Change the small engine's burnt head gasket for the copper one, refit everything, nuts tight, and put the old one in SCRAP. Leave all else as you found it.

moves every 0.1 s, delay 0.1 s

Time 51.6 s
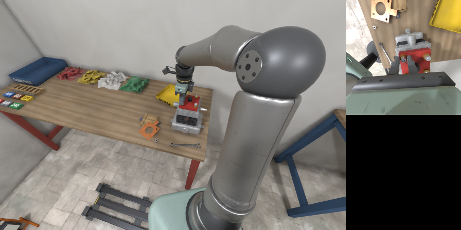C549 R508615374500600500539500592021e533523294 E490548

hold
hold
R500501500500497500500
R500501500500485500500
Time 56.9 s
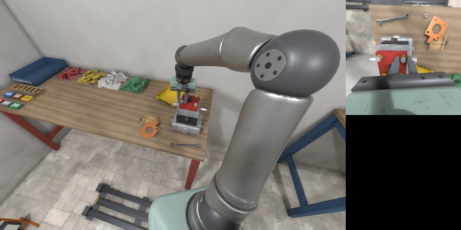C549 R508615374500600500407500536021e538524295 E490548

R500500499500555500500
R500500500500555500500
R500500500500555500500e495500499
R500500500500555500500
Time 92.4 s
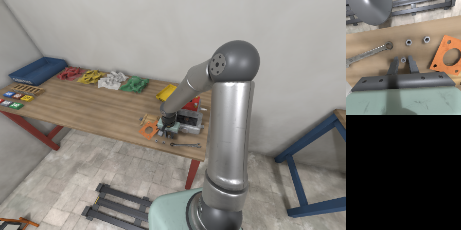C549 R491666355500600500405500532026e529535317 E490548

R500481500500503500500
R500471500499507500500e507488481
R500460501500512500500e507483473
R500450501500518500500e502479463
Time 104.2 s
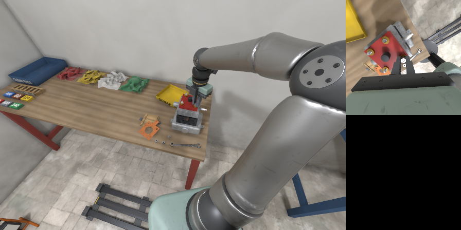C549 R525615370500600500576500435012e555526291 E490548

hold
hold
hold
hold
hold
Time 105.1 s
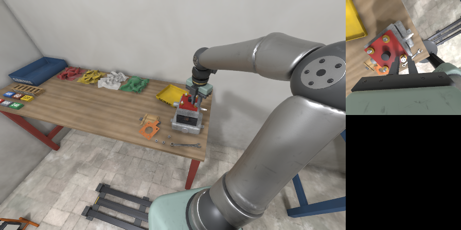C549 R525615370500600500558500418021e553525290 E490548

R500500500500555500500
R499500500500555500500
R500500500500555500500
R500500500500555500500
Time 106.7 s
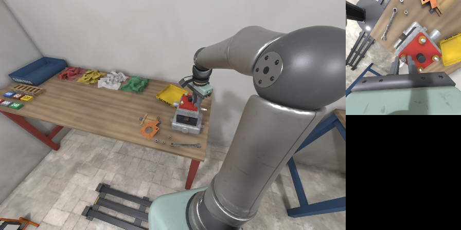C549 R525615370500600500455500589021e536521287 E490548

R500500500500555500500
R500500500500555500500
R500500500500555500500
R500500500500553500500
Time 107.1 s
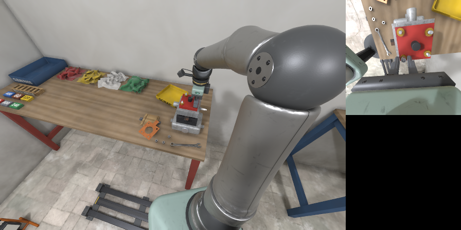C549 R525615370500600500538500593021e534521287 E490548

R500500500500547500500
R500500500500537500479
R500500500500521500500
hold
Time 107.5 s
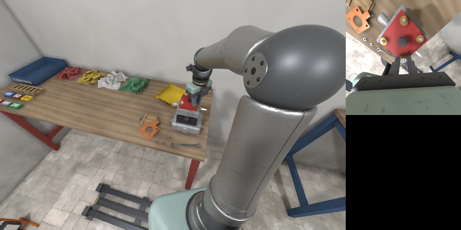C549 R525615370500600500587500550013e532521287 E490548

hold
R500500500499497500500
R500500500500485500500
R500500500500470500500e505500500
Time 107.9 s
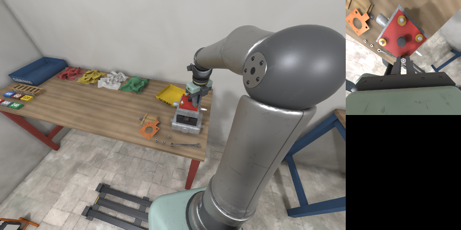C549 R525615370500600500581500558012e532521287 E490548

R500500500500457500500
R500500500500448500500
R500500500500445500500
R500500500500445500500
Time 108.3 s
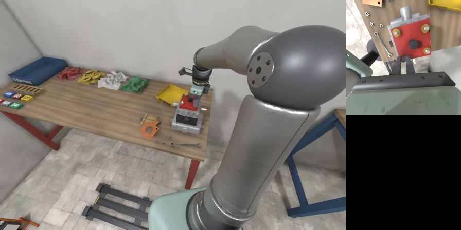C549 R525615370500600500531500595012e534521287 E490548

R500500499500445500500
R499500499500445500500
R500500499500445500500e507501501
R500500499500445501500
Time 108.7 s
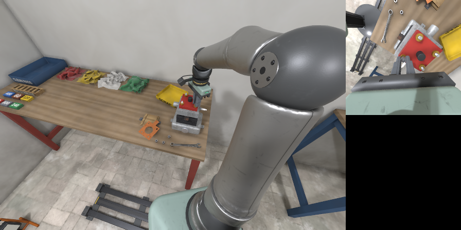C549 R525615370500600500449500586012e535521287 E490548

R500500499500445501500
R500500499500445500500
R500500499500445500500
R500500499500444500500
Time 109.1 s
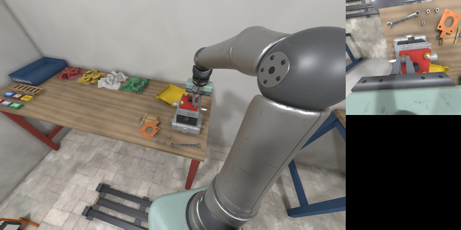C549 R525615370499600500402499518012e538521287 E490548

R500500499500445500500e509501501
R500500499500445500500
R500500499500445500500
R500500499500445500500
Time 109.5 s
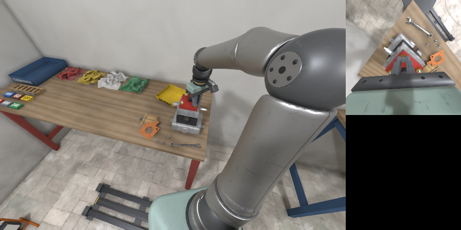C549 R525615370499600500429499430012e542522288 E490548

R500500499500445500500e511502501
R500500499500445500500
R500500499500445500500
R500500499500445500500e515504502
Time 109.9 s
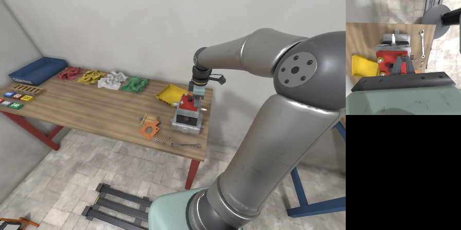C549 R525615370500600500505500400012e547523289 E490548

R500500499500444500500
R500500499500446501500
R500500500500453501500
R500499500500463500510e518506503
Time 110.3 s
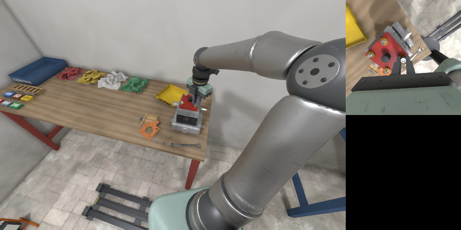C549 R525615370500600499576500435012e554525290 E490548

R500499500500479500509
hold
hold
hold
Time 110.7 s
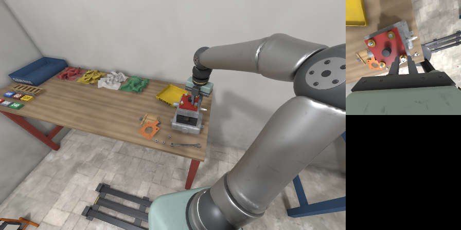C549 R525615370500600499586500450021e557527291 E490548

hold
R500500500500515500500
R500501500500531500500
R499500500500542500500
R500500500500549500500
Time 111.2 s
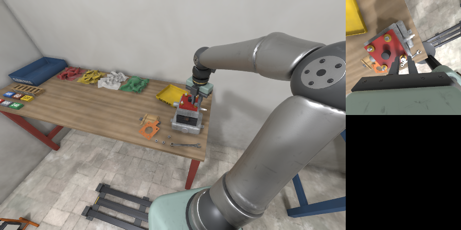C549 R525615370500600500566500425021e552525290 E490548

R500500500500551500500
R500500500500552500500
R500500500500553500500
R500500499500553499500
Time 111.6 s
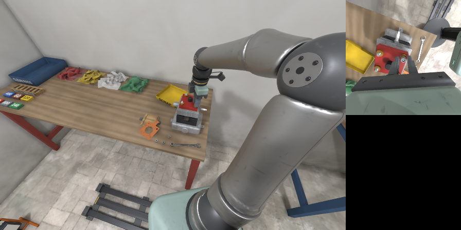C549 R525615370499600500493500400021e544522288 E490548

R501500500499552500500e493499499
R500500500500552500500
R500500500500553500500
R499500500500552500500
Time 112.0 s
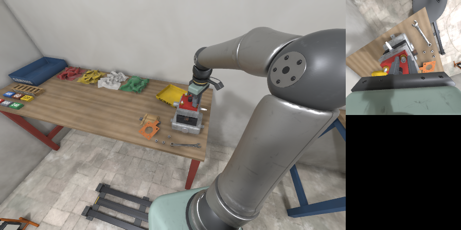C549 R525615370500600500423500437021e540522287 E490548

R501501500500552500500
R500500500500553500500
R499500500500553500500
R500500500499552500500
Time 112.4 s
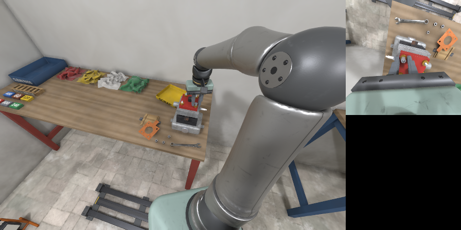C549 R525615370500600500401500513021e537521287 E490548

R500500500500552500500e499500501
R500500500500553500500
R501501500500553500500
R500500500500551500500
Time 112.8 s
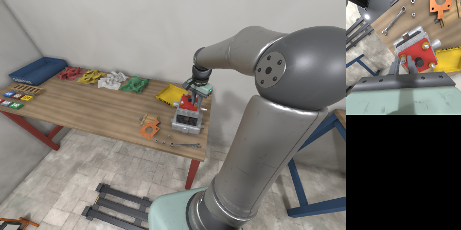C549 R525615370500600500441500581021e536521287 E490548

R500500500500545500500
R500500500500535500479
R500500500500520500500
hold
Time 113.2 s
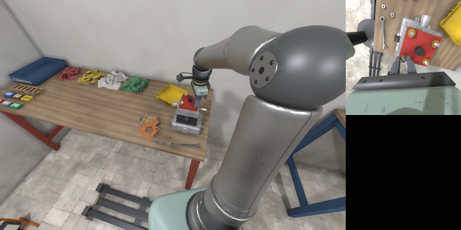C549 R525615370500600500498500600013e535521287 E490548

hold
R500500500500497500500
R500499500500485500500
R500499500500471500500
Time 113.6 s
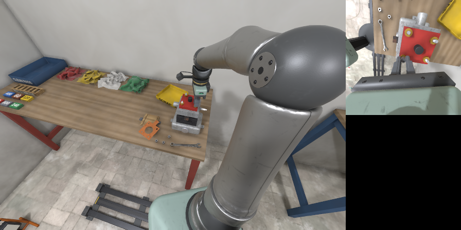C549 R525615370500600500496500600012e535521287 E490548

R500499499500459500500
R500499499500451500500
R500499499500448500500e507500500
R500499499500448500500
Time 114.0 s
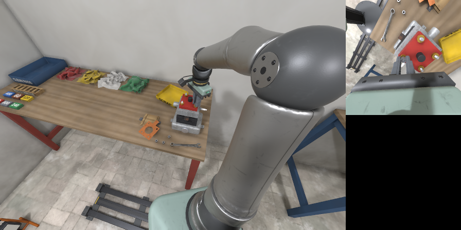C549 R525615370500600500435500576012e537521287 E490548

R500499499500448500500
R500499499500447500500
R500499499500447500500
R500498499500448500500
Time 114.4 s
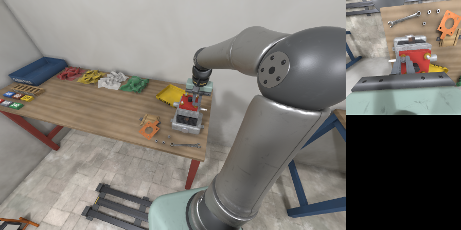C549 R525615370500600500400500505012e539521287 E490548

R500498499500447500500
R500498499500447500500e509502501
R500498499500448500500
R500498499500448500500
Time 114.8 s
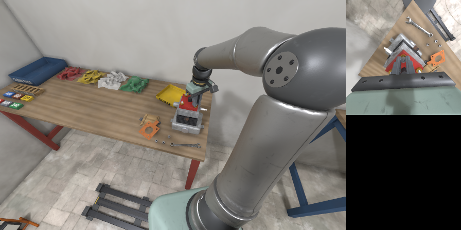C549 R525615370500600500427500431012e542522287 E490548

R500498499500447499500
R500498499500447500500e511502501
R500498499500447500500
R500498500500447500500
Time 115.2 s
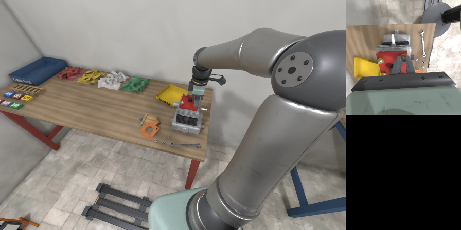C549 R525615370500600500500500400012e546523288 E490548

R500498500500447500500e516504502
R500497500500449500500
R500499500500456500500
R500500500500465500500
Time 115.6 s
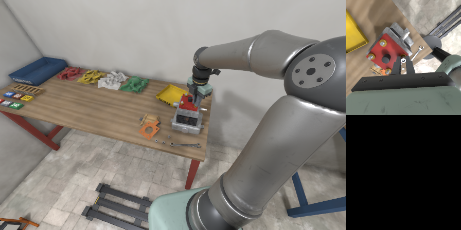C549 R525614370500600500565500424012e551524289 E490548

R500500500500480500500
hold
R500500500
hold
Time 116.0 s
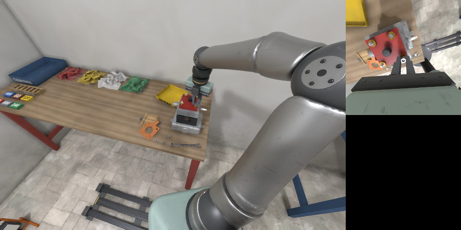C549 R525614370500600500586500449012e555525290 E490548

R500499500
R500494500
R500487500
R499479499500503500500
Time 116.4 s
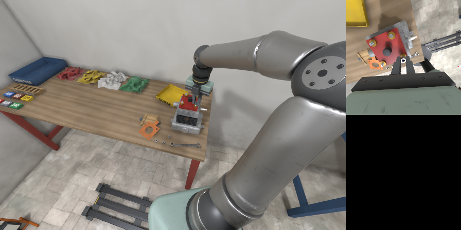C549 R525611370500600500586500449012e554525289 E490548

R495477498500508500500e492495491
R478490493500520500500
R459508488500531500500
R448519485500537500500
